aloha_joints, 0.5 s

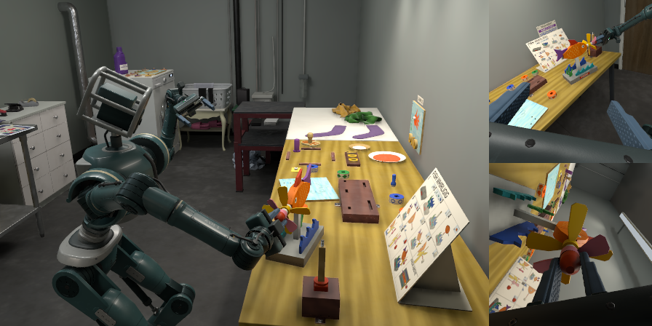R joints -58 139 17 67 56 77 116, 595 -261 177, 32 95 0, -53 17 83, 27. L joints -19 69 91 126 -47 83 -28, 253 327 341, 69 -67 -27, -71 -55 -44, 110. Torso joints 247. Base. Camera 642 -1354 709, -12 94 -32, 99 12 -3
[-0.333, 1.211, 1.596, 2.195, -0.828, 1.443, -0.492, 1.00, -1.014, 2.429, 0.296, 1.161, 0.973, 1.349, 2.025, 0.24, 0.247, 0.000, 0.000, 0.000]

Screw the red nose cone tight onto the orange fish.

[-0.332, 1.217, 1.598, 2.191, -0.827, 1.444, -0.489, 1.00, -1.009, 2.426, 0.300, 1.161, 0.963, 1.345, 2.249, 0.21, 0.246, 0.000, 0.000, 0.000]
